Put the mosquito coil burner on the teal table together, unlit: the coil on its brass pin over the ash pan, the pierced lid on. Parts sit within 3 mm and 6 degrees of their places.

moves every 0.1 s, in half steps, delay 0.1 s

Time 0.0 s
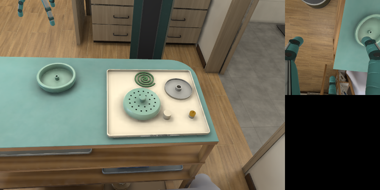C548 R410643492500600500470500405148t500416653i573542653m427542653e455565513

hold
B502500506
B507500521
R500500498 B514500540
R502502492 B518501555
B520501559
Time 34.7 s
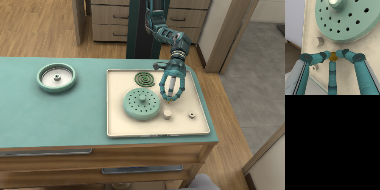C548 R549686423489584447523554581019t500486651i516509653m482510652e536667528

R504502499535510492500m516493492
R509496504535506492500m516493492
R510492509535504492500m516493492
R514486512535502492500m516493492
R515482514535498492500m516493492
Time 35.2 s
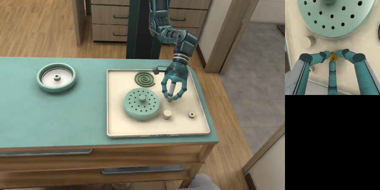C548 R551686425494598479532522592019t500486651i516509653m482510652e540659511

R515478516533496491500m516493492
R513478515528496494500m516493492
R510482511519498496500m516493492
R505490505511498496500m516493492
R501496502m516493492
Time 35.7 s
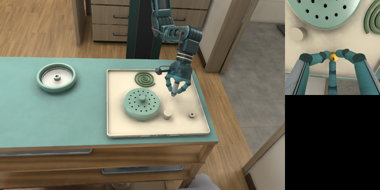C548 R554681429499600500530500596019t500486651i516509653m482510652e542653502

Rm516493492
Rm516493492
Rm516493492
R500492500i486491492m516494492
R500478500i486491492m516494492
R494458501502500499500i486491492m516494492
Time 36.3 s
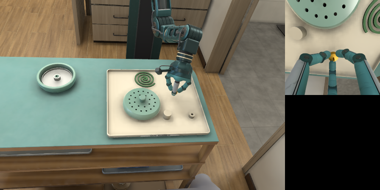C548 R554679429500600500529500596019t500486651i516509653m482510652e542652502

R485442501502502499500i486491492m516494492
R462444503502508499500i486491492m516494492
R430466508502516499500t501508497i486491492m516494492
R402486514502522499500t501508497i486491492m516494492
R385496516502526499500i486491492m516494492
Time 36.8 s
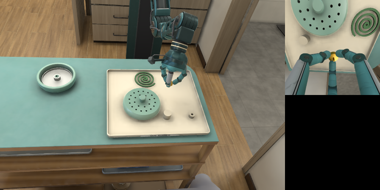C548 R541669431502600502539498592019t500486652i516509653m482510652e537650498

R381498515502526499500t501508496i486491492m516494492
R379500514502526499500t501508496i486491492m516494492
R381500515502526499500t501508496i486491492m516494492
R379500516502526499500t501508496i486491492m516494492
R379498516502526500500t501508496i486491492m516494492
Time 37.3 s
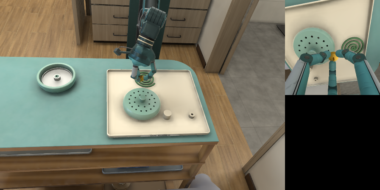C548 R511669435505600503559495581019t500486652i516509653m482510652e522651498

R379498514502526500500t501508496i486491492m516494492
R381498515502526499500t501508496i486491492m516494492
R381500515500526498500t501508496i486491492m516494492
R381500517500526498500t501508496i486491492m516494492
R379498516500526500500t501508496i486491492m516494492
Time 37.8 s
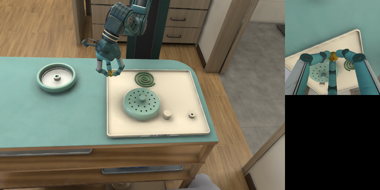C548 R480669438507600503576492565019t500486652i516509653m482510652e507649498

R381498515500526500500t501508496i486491492m516494492
R381498515500526498500t501508496i486491492m516494492
R381500515500526498500t501508496i486491492m516494492
R381498517500526500500t501507496i486491492m516494492
R383500515500526500500t501507496i486491492m516494492
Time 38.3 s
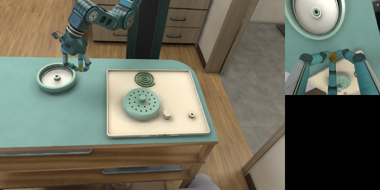C548 R449669442510600502588490546019t500486652i516509653m482510652e491641498

R385504516500526498500t501508496i486491492m516494492
R405516512500520498500t501508497i486490493m516494493
R432534510500514500500t501508497i486490493m516494493
R462540505500508500500t501508497i486490493m516494493
R485536501498504500500t501508497i486490492m516494493
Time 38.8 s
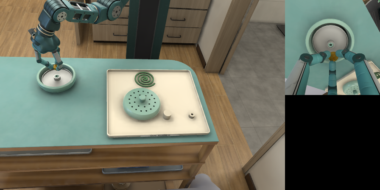C548 R428674445512599501594488531019t500486652i516509653m482510652e479632498

R498520500498502500500t501508496i486490491m516494492
R502510500t501508496i486490491m516494492
Rt501508496i486490492m516494492
Rt501507496i486490492m516494492
Rt501507496i486490492m516494492
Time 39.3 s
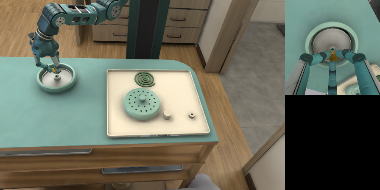C548 R427677445513599500595488530019t500486652i515509653m482510652e479633499

R502502500t501507496i486490492m516494492
R502506500t501508497i486490493m516494493
R500508502t501508497i486490493m516494493
R500510502t501508497i486490493m516495493
R500512502t501507497i486490492m516495493
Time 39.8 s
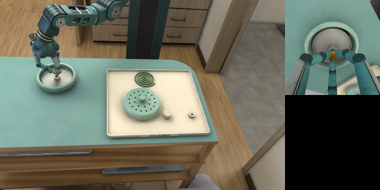C548 R427679445512599500595488530019t500486652i516509653m482510652e480633499

R500512500t501507496i486490491m516495492
R500510500t501508496i486490491m516495492
R500510500t501508496i486490492m516495492
R500512500t501507497i486490493m516495493
R500512500t501507497i486490493m516495493
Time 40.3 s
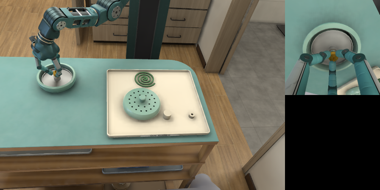C548 R427682445512599500595488530019t500486652i515509653m482510652e480634499

R500512500t501507496i486490492m516495492
R500510500t501508497i486490492m516495493
R502508500t501508496i484489490m515495493
Rt501508496i486489491m512497495
Rt501508496i487490492m512497495
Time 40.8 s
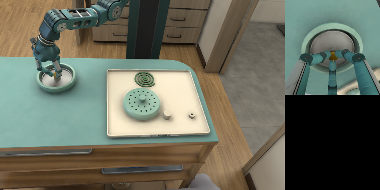C548 R427683445512599500595488530016t500486652i514508652m484509651e480634500

Rt501508496i488490492m512497495
Rt501508496i488490492m512497495
Rt501504499i494495497m506498498
R500506500t500500501i499500500m500500501
Rt500499500i501500500m499501500
Rt500498499i501501500m498501500
Rt500498499i501501499m497502500
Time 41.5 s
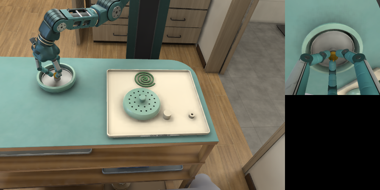C548 R427683445512599500595488530018t500485653i516509653m484509651e480634500

Rt500497500i502501500
R502502500t500490501i508505500m490506502
R502498500t500485501i513507500m482510502
R502488500t500481500i515509500m479512501
R502476500500498502500t500481500i516509500m482510501
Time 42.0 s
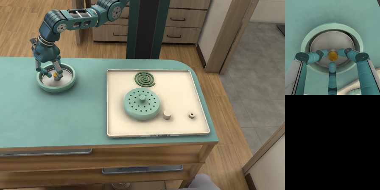C548 R428684445513599500595488530044t500472653i525515653m471517652e480634500

R516464502499494504500t500481500i516509500m485509500
R538456505501488504500t500482500i516509500m486508500
R568462506501480502500t500483500i515509500m486508500
R595478508501472502500m491505500
R613496511500468502500m497502500
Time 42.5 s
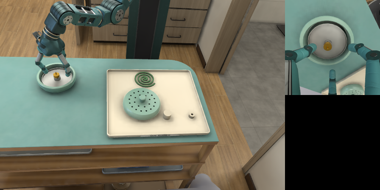C548 R435675446510600501592491538094t500445653i546527653m450529653e484639500

R620502512500466502500m501499500
R620502512500466502500
R618500512500464502500
R618500512500464500500
R618502512502466500500
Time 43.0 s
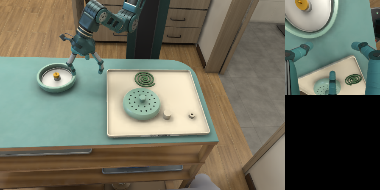C548 R467674450505600502575494566104t500440653i552530653m447530653e504655508

R618502512500466500500
R621502510500464502500
R618500512500464502500
R618500512500466502500
R617502511498466500500
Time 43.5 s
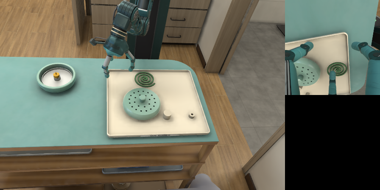C548 R495675453502600503554496584104t500440653i552530653m447530653e516660513

R615504511498466500500
R601512510498470500500
R576526508498478500500
R546532505498486500500
R520528503498494501500
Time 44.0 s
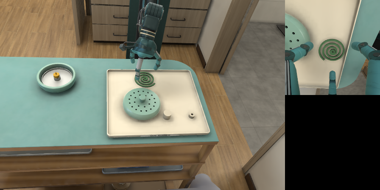C548 R521677455500600502530498595104t500440653i552530653m447530653e526664520

R504518501
hold
hold
hold
R500508500t500503500i498499500m502499500
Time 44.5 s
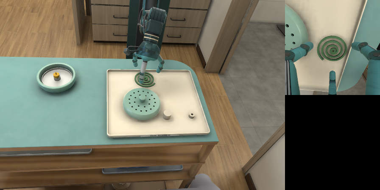C548 R524681456499600501527499596104t500440653i552530653m447530653e527665523

R500518500t500505500i494496500m507496500
R500530500i497498500m508495500
R500536500i496498500m504498500
R500534502i496498500m504498500
R500524500t500501500
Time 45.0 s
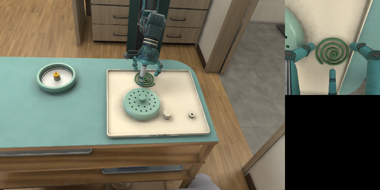C548 R524688456499600501527499596092t500445653i547527653m454527653e527666526

R500512500t500503500
Rt500504500
Rt500502500i496498500m504498500
R500500500t500505499i491495499m509495499
Rm509495499
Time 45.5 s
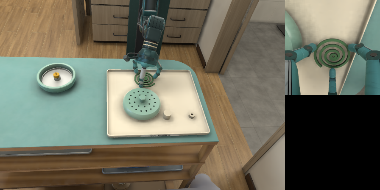C548 R524690456499600501527500596082t500448653i542524653m458524653e527667528

Rt500506500i492495499m508495499
Rt500507500i492495499m508495499
Rt500506499i490494498m509495498
Rt500505499m510494498
hold
Rm509495498
Rt500503500i491495499
R500498500m509495499
R500494500
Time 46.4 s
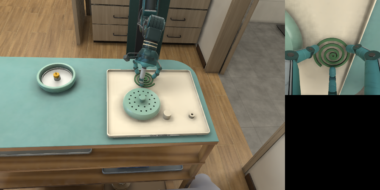C548 R524690456500600501527499596073t500454652i539523653m462522652e527667528

R500480500i491495498
R498466500
R494442499500502500500
R484426496500504500500m508495498
R460434495500512500500
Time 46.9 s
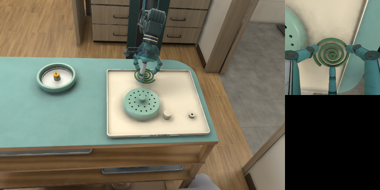C548 R522678455499600500529500596073t500454652i538522652m462522653e527665521

R432456494500520500500
R406478490500528500500
R392492488500532500500
R386498487500534500500
R385500489500534500500
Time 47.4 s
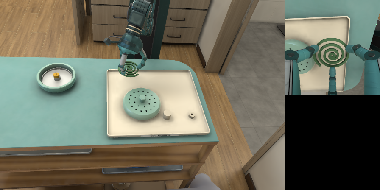C548 R499672453500600500551500586073t500454652i538522652m462522653e518661514

R387500489500534502500
R388500487500534502500
R386500487500534502500
R385500489500532502500
R387500489500532502500
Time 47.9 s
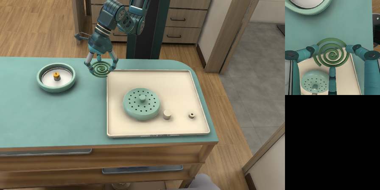C548 R470673450500600501574499567073t500454652i538522652m462522653e505655508

R387498489500534502500
R388498487500534502500
R388498487500534502500
R390500488500532502500
R396502489500530502500
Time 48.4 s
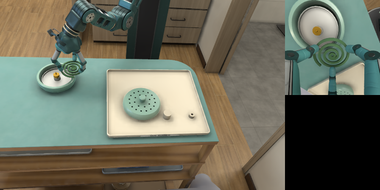C548 R443672447500600501589499545073t500454652i538522652m462522653e494647503

R420508491500524502500
R446512493498516501500
R472514495498508501500
R490510498
hold
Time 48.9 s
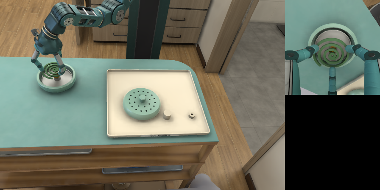C548 R427675446500600500595500530073t500454652i538522652m462522653e484637500

R502502499
hold
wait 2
R502502500
R503506503
R503510503
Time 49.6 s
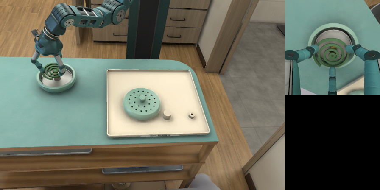C548 R428676445500600500595500531073t500454652i538522652m462522653e484638500

R503512503
R502512500
R502512500
R500512500
R500512500
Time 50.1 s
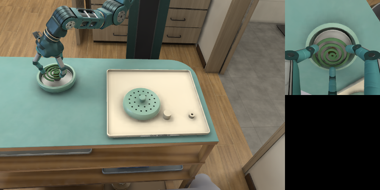C548 R428679446500600500595500531073t500454652i538522652m462522653e485639501

R500510500
R500510500
hold
hold
Ri493496498
